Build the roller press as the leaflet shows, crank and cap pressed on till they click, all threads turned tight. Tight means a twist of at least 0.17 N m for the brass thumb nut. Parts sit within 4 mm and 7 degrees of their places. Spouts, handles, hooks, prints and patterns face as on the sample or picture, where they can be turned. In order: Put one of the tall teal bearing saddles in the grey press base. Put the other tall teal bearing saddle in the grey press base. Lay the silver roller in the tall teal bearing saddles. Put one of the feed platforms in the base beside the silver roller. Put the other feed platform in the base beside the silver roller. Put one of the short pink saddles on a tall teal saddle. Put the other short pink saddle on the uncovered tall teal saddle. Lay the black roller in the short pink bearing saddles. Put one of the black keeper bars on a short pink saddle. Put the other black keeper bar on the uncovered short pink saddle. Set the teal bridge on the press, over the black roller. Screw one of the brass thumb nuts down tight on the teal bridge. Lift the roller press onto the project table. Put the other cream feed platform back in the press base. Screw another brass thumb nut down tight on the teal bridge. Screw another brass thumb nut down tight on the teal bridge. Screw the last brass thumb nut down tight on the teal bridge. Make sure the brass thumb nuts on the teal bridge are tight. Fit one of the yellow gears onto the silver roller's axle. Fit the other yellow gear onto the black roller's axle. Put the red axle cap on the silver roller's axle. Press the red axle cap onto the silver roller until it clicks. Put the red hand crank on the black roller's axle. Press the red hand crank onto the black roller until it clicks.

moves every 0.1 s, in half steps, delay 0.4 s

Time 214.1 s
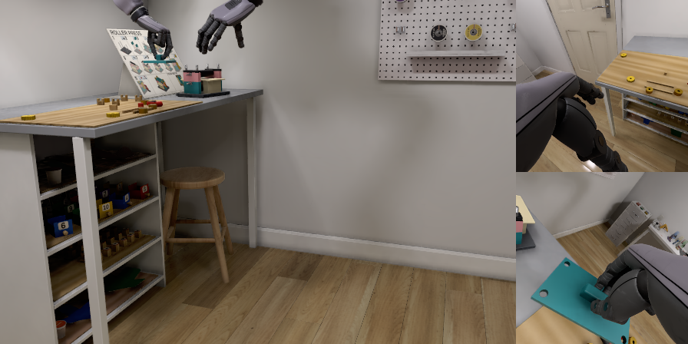C514 R412503707500600499600500494011t514533624i521559626m505559625r488542556l472540551e438427760 L475495597483591538589497546096t515512623i526395624m505394625r484394622l460398603e564423636

B498496492
B496489480
B493480465
B489472451
B486466441
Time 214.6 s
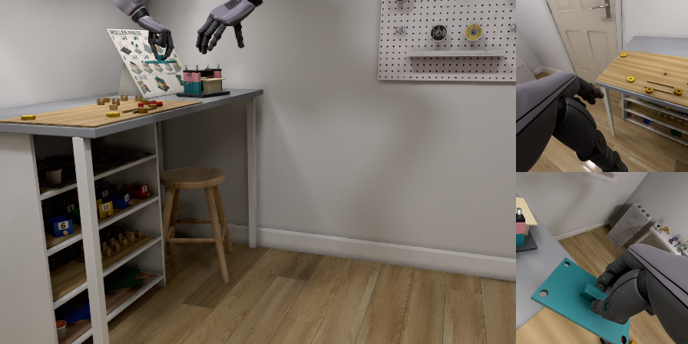C514 R413504708501600500600499495011t514533624i521559626m505559625r488542556l472540551e439428760 L475495597483591538589497546096t515512623i526395624m505394625r484394622l460398603e564423636

B484462433
B483459427
B483458425
B483459428
B484462433
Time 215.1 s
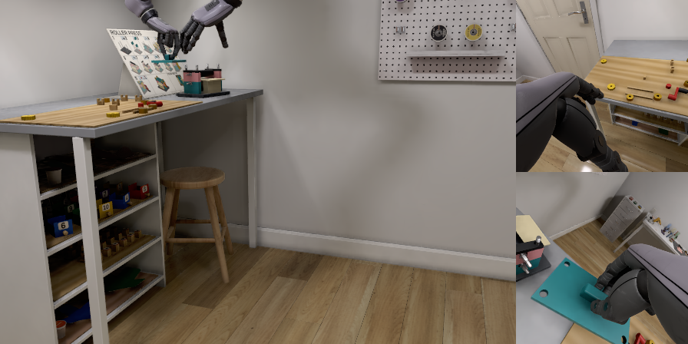C514 R417504731501600500598499478011t514533624i521559626m505559625r488542556l472540551e450428775 L460495611490591541595497531096t515512623i526395624m505394625r484394622l460398603e556423635

B487467441
B489472449
B492480463
B495488478
hold
